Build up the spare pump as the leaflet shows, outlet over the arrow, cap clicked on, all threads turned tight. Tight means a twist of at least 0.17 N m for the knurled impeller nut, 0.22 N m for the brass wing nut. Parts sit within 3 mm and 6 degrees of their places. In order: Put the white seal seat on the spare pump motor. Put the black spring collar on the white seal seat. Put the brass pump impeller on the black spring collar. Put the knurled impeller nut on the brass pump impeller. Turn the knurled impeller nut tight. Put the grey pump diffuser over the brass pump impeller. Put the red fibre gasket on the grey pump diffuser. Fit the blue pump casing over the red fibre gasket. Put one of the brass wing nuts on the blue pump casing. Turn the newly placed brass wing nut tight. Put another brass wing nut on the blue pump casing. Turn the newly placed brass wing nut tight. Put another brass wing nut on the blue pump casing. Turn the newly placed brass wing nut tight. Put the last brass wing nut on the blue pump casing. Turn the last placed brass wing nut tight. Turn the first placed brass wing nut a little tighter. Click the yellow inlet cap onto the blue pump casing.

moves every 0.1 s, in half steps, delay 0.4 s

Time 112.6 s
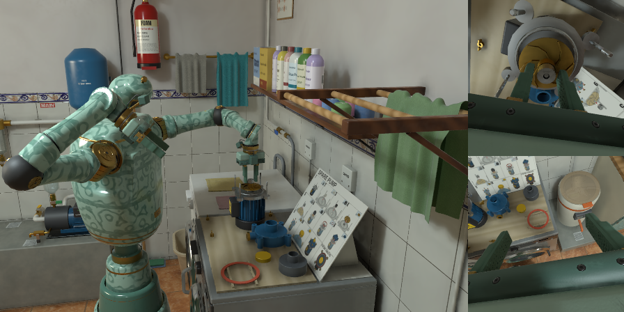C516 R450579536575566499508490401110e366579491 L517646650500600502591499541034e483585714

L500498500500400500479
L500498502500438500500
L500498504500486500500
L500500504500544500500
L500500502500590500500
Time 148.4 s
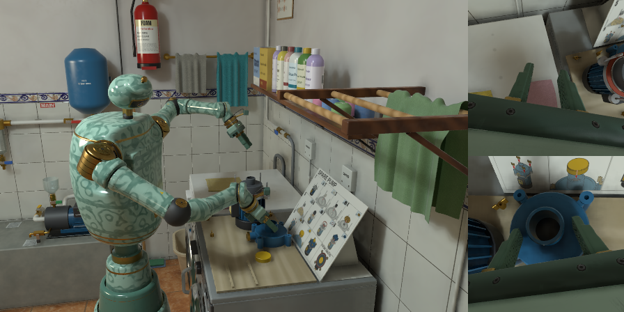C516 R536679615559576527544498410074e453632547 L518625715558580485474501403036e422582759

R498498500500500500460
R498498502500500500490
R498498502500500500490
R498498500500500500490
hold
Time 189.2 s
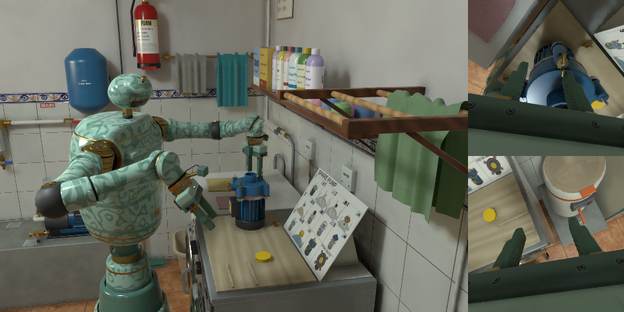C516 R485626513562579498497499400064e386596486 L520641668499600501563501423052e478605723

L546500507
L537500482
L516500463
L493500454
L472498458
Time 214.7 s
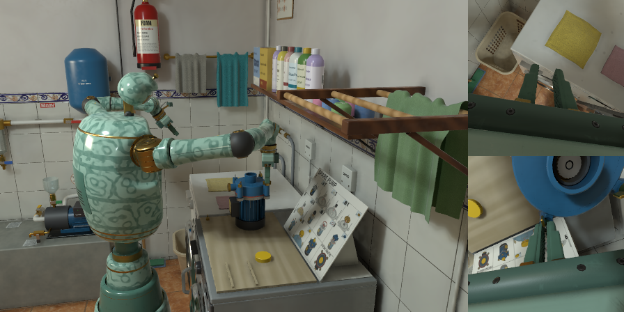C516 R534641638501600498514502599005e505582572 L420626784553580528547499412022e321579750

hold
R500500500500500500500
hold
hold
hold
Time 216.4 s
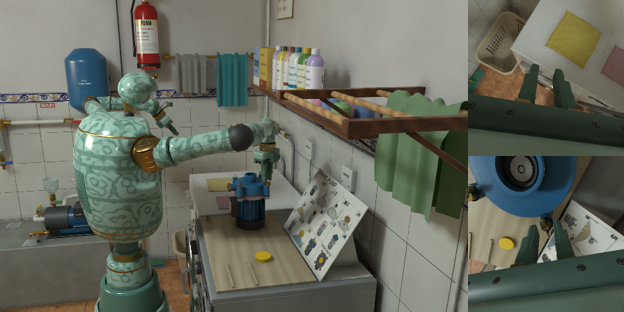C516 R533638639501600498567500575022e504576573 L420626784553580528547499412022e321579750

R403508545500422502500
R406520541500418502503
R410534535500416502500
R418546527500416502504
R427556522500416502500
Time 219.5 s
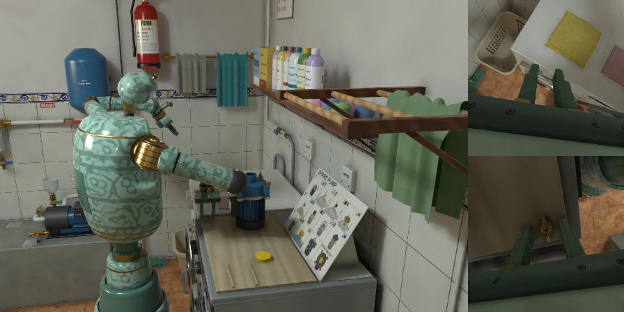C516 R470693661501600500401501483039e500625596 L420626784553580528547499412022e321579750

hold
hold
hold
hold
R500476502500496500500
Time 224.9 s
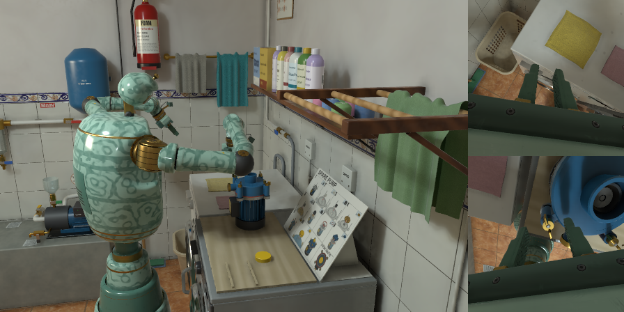C516 R498640662502600499565498424052e506605593 L420626784553580528547499412022e321579750

R534500536502500502500
R547500521
R544500494
R532500474
R508500458
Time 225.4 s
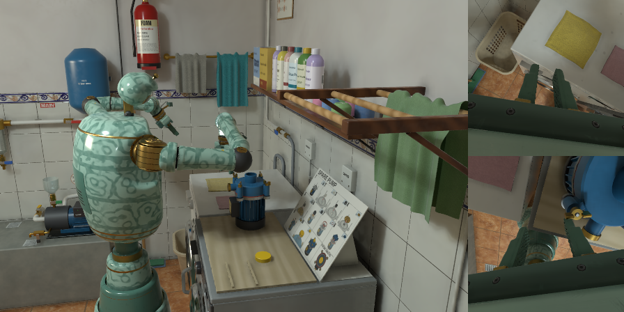C516 R492640670502600499565498424052e504605602 L420626784553580528547499412022e321579750

R485500453
R466500462
R453500477
R456500504
R468498526
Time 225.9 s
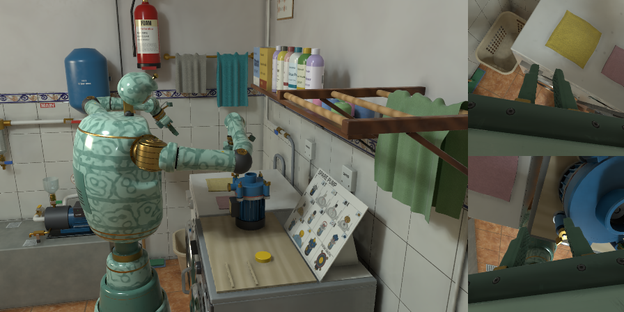C516 R500640668502600500565499424051e505606598 L420626784553580528547499412022e321579750

R490498539
R511498545e492506542
R532500536e492512532
R547500519e495512514
R544500494
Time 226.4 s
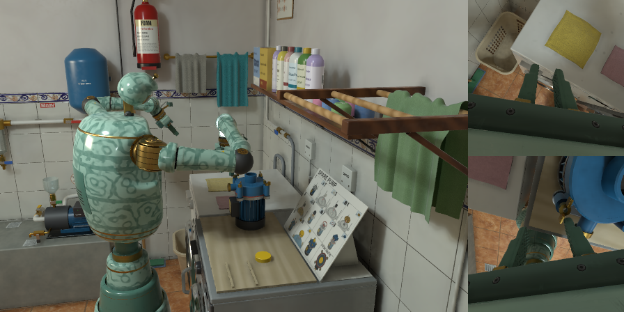C516 R491640665502600500565498424052e505604597 L420626784553580528547499412022e321579750

R532500474
R508500458
R485500453
R466500462
R451500477
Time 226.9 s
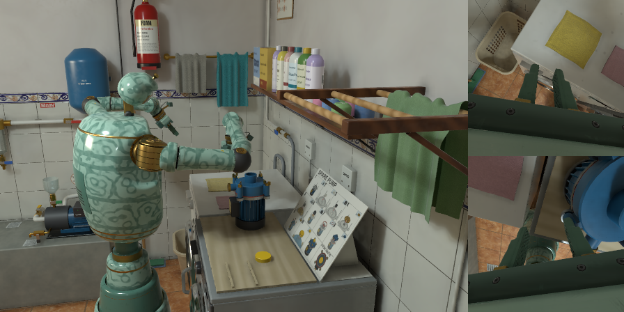C516 R499640672501600499565499424051e504606602 L420626784553580528547499412022e321579750

R456500504
R468500526
R490500541
R513498545
R534498534
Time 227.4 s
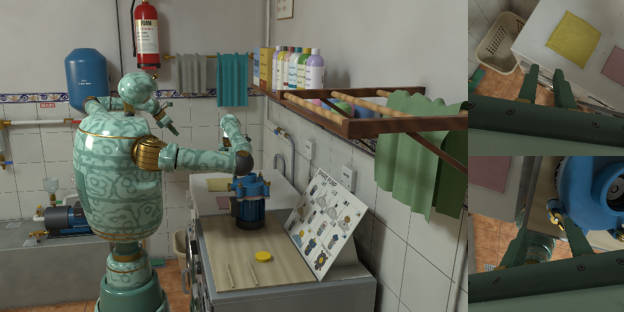C516 R494640663502600500565499424052e506606594 L420626784553580528547499412022e321579750

R547498519e495512516
R542500496
R530500474
R508500458
R487500453
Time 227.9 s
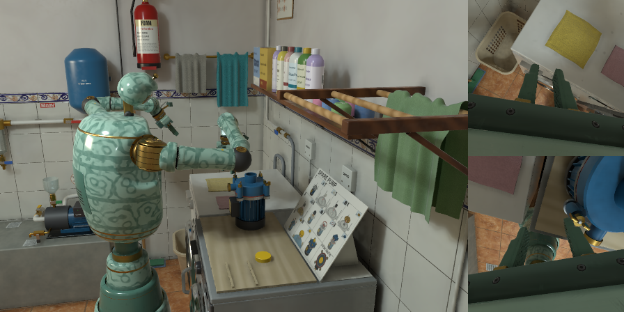C516 R494640672502600499565498424052e504605602 L420626784553580528547499412022e321579750

R466500462
R451500477
R454500501
R469500524
R492500542
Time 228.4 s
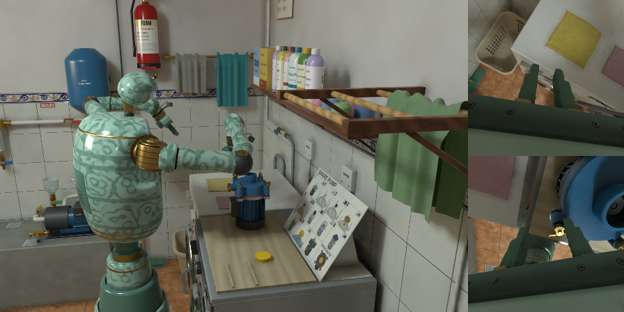C516 R499640666502600500565499424052e505607596 L420626784553580528547499412022e321579750

R513498547
R534498534
R545498519e495512514
R542500494
R532500474
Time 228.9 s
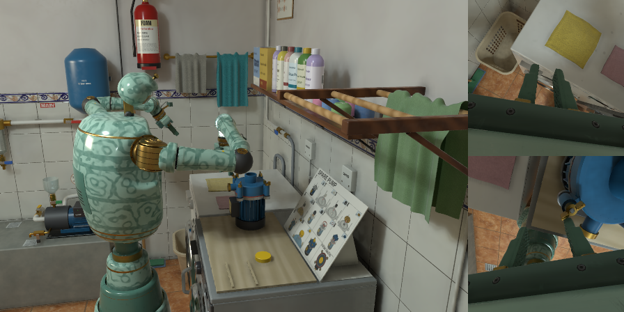C516 R491641668502600500565498424052e505605599 L420626784553580528547499412022e321579750

R508500458
R491500453
R496500460
R506500472500500500460
R507500486498500500460
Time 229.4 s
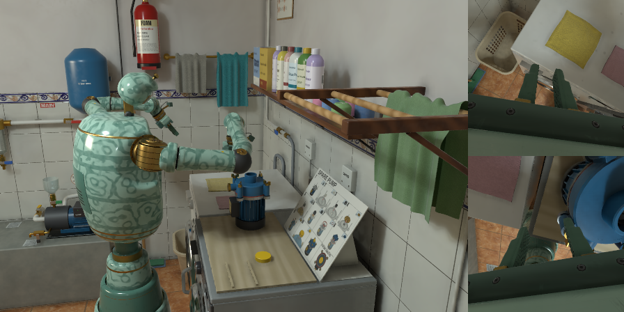C516 R500641670501600500565499424051e504607601 L420626784553580528547499412022e321579750

R502500496498500500460
R500500500
hold
hold
R498500500500508500500
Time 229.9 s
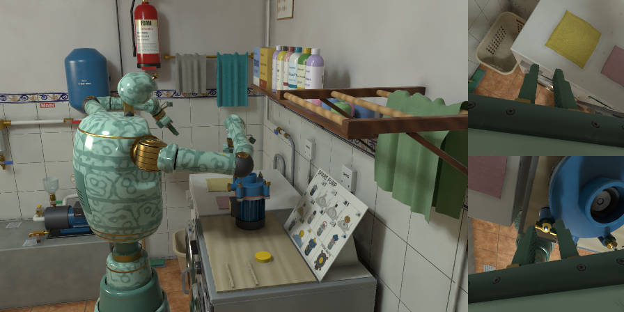C516 R501641662502600500565499424012e506607592 L420626784553580528547499412022e321579750

R498500500500546500500
R498500500500586500500e502478492
R498500500500602500500
R498500500500606500500
R498500500502608502500
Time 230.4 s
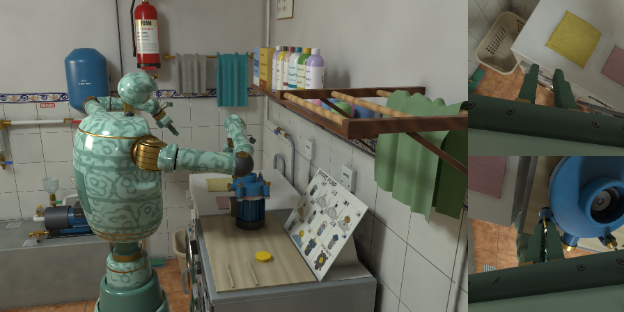C516 R501641662502600500564498423005e506606592 L420626784553580528547499412022e321579750

R498498500502608502500
R498498500500608502500
R498498502500608500500e500470498
R500498502500608500500
R500498502500602500500
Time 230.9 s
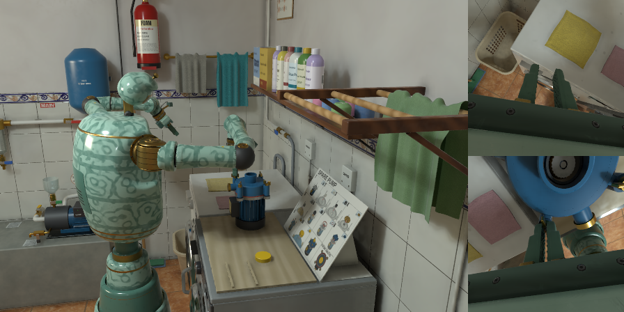C516 R501641661502600500477500403006e507598590 L420626784553580528547499412022e321579750

R500498502502564500500
R500498502502524500500
hold
hold
R500498502500502500516
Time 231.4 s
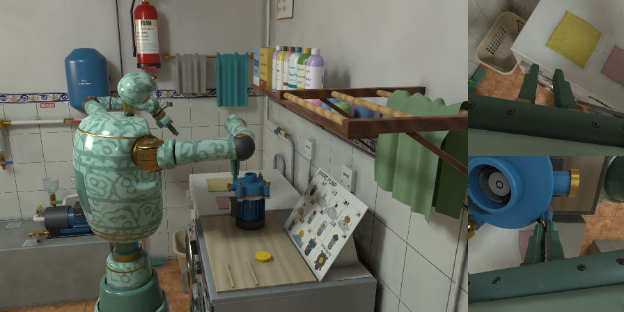C516 R501641661502600499406501466005e506589589 L420626784553580528547499412022e321579750

hold
hold
hold
R500496498
R500476494502490500500
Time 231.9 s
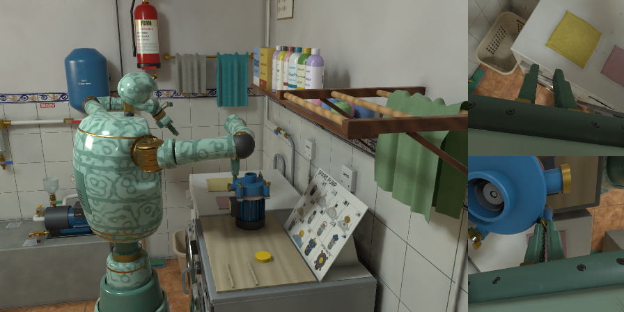C516 R501641661502600499403501475007e506588589 L420626784553580528547499412022e321579750

R500458492502474500500
R501462484500448500500
R505476476500426500500
R508486472500416500500
R506494472500414500503
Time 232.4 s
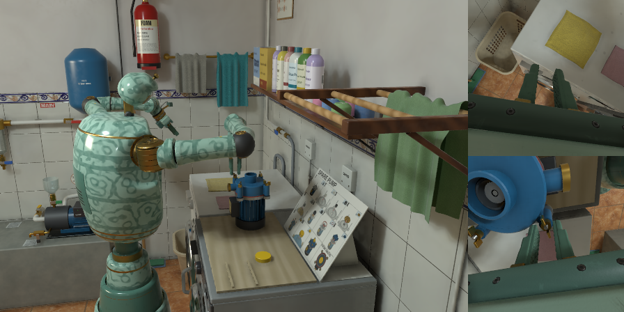C516 R501639661502600499404502473022e506587589 L420626784553580528547499412022e321579750

R504496472500414500500
R504498470500414500500e501534480
R506500470500414498500
R506502468500414498503
R504502468498414500500
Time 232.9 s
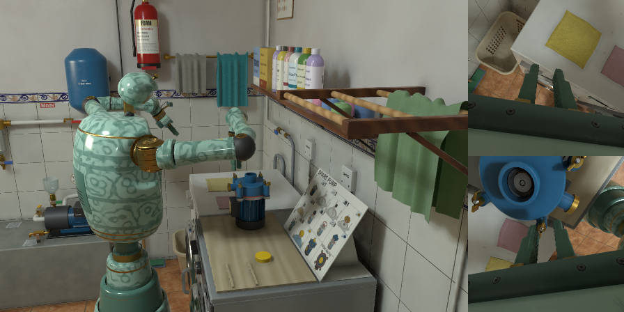C516 R502633655501600500441501419025e507589583 L420626784553580528547499412022e321579750

R504504468498414500500
R504506468500414500500e495520474
R506506466500416500500e496508470
R504508464500414498500e494506466
R504510462500416498503e492510463
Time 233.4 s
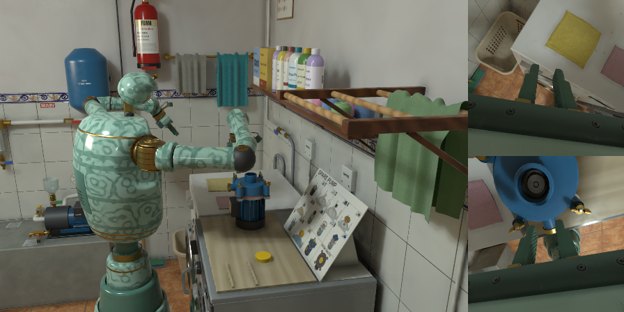C516 R504633647501600500520499402028e507597577 L420626784553580528547499412022e321579750

R504512466500432500500
R504516470500450500500
R503510484500472500500
hold
R500500500
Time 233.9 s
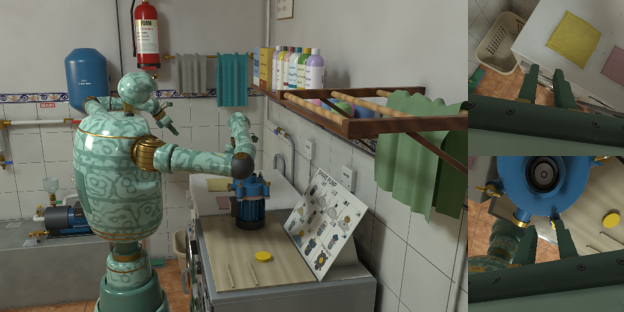C516 R505635638502600500585498447029e505601568 L420626784553580528547499412022e321579750

hold
hold
hold
R498506498500498500500
R498514498500496500500
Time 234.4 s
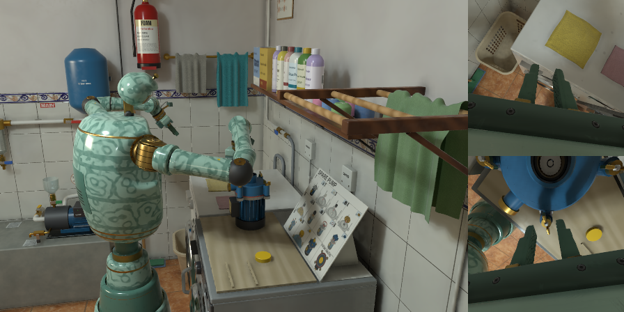C516 R506637634502600500595498469031e504604565 L420626784553580528547499412022e321579750

R500518498
R500516500500500500469
R500510500
R498504500500508500500
R500502500500548500500
R500502500500592500500
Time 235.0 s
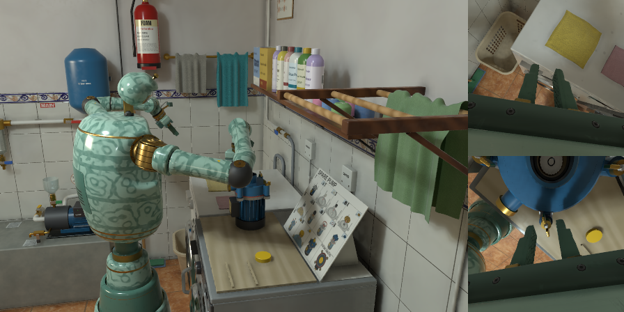C516 R506640634501600500596499471031e503607564 L420626784553580528547499412022e321579750

R500502498500612500500
R500502498500614500500
R500500498500614500500
R500500500500616502500
R498500500500616502500
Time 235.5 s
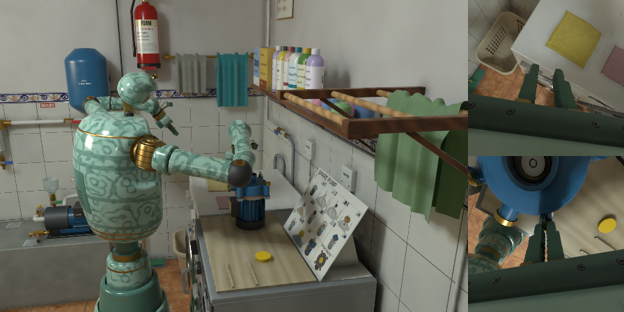C516 R506641634502600500579498439005e503604564 L420626784553580528547499412022e321579750

R498500500500608500500e500484498
R500500500500568500500
hold
hold
R500500500500504500500
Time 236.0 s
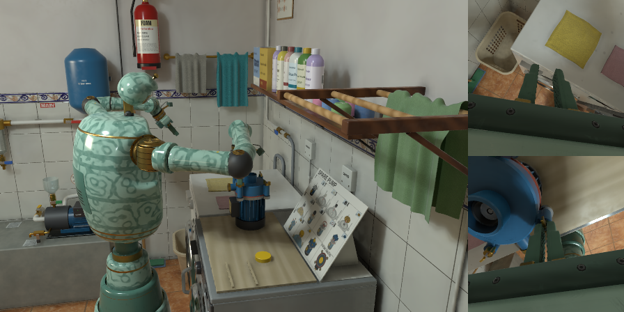C516 R506641633502600499483500401006e504596562 L420626784553580528547499412022e321579750

hold
hold
R500500500500504500517
hold
hold
hold
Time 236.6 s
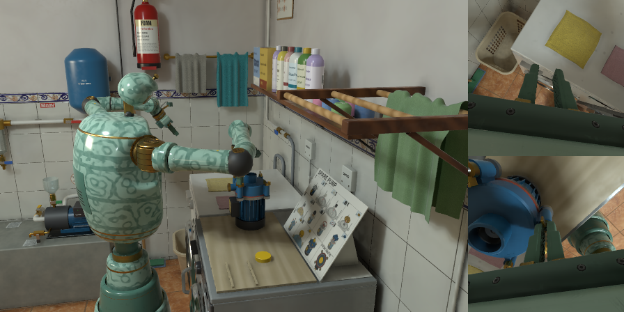C516 R506641633502600499456500410005e504595562 L420626784553580528547499412022e321579750

R500496498
R504478492500498498500
R513462483498496496500
R535476456495492488500
R554500427489490479513
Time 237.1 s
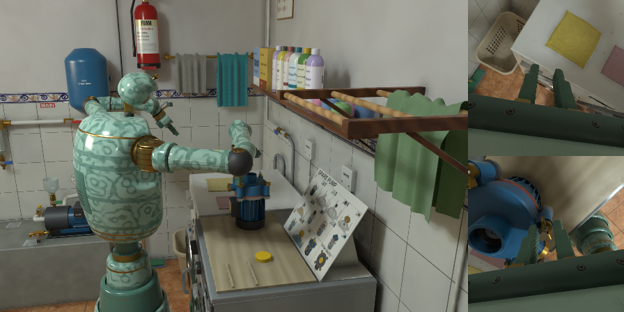C516 R506641633502600499454500411022e504595562 L420626784553580528547499412022e321579750

R559524413487490475500
R555540411487488473529
R545554414490488471500
R535564418490488471516
R524572421490488471500
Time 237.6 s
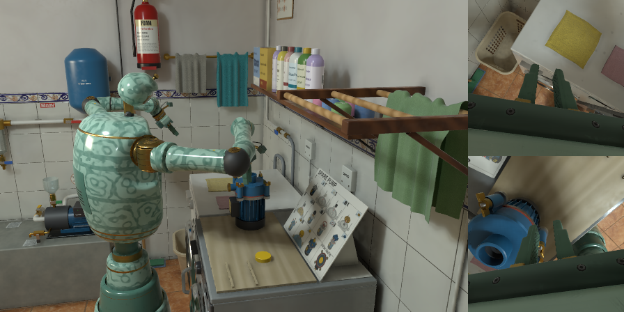C516 R515637622513599494460500408035e501593555 L420626784553580528547499412022e321579750

R516576425489488473514
R506580428491490473500
R500584434493490476500
R494582438495490480500
R489576441497492482500
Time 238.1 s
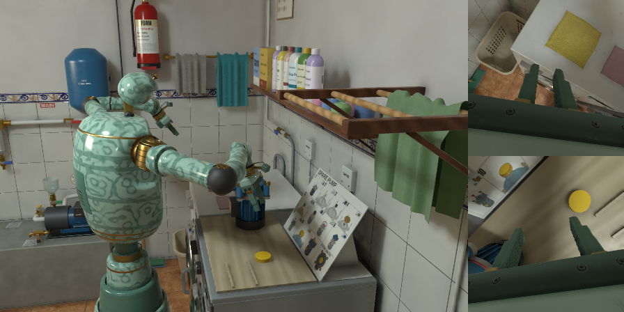C516 R525654600539591488470500404080e490601537 L420626784553580528547499412022e321579750

R491558451499494488500
R494538462498496494500
R497518478
R498504494500500498500
R498500500
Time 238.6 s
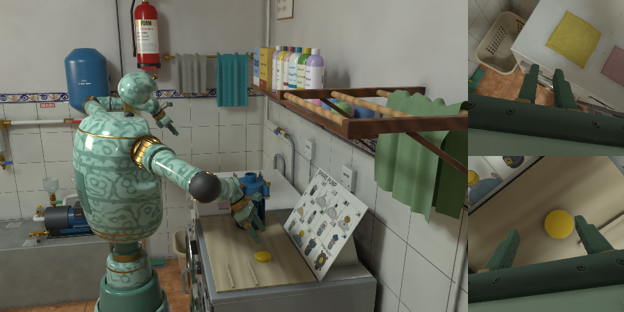C516 R524675582556582487478500402081e479602525 L420626784553580528547499412022e321579750

hold
R500502500
R504516500
R508534500
R510544499
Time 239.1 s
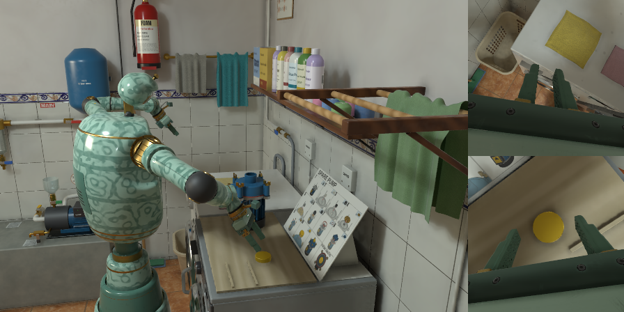C516 R524679579558580488479500402081e476602522 L420626784553580528547499412022e321579750

R508544498
R506536498
R504526498
R502514498
hold
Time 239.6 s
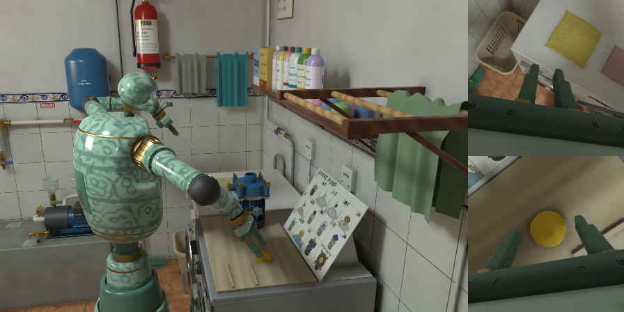C516 R526687579558580487479500402081e478604524 L420626784553580528547499412022e321579750

hold
R500498500500500502460
R500500500500500502460
R500500500500500500460
R500500500500500500490
R500500500500500500490
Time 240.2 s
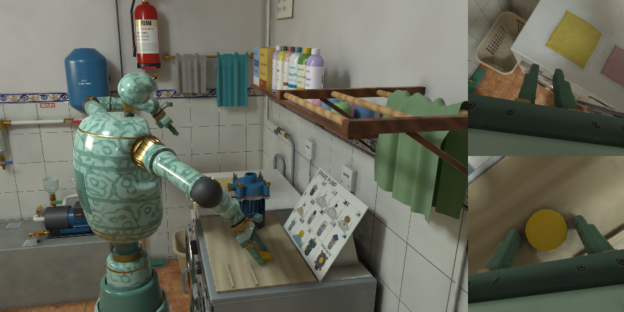C516 R526691578558580488480500402081e479607526 L420626784553580528547499412022e321579750

R500500500500500500490
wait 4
R500478508500498500500
R501454518
R502434534500496500500
R503422548500496500500
